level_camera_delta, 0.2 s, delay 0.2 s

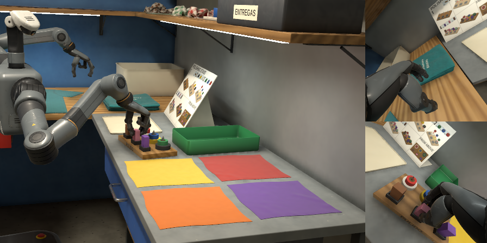R -153 480 1731, -1 100 1, 86 0 50, 15, tips 17 28 123, 25 61 125, 6 60 124, -14 43 56. L -502 366 2391, 1 100 1, -87 1 -49, 65, tips 17 -6 124, 27 -87 124, 6 -88 124, -13 -40 67. Base. Camera 549, 1 24 97, 100 -5 0

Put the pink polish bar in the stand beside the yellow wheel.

R500500500500500500506t500497500i500504500m500504500r500500500 L500500500500500500499t500500500i500500500m500500500r500500500
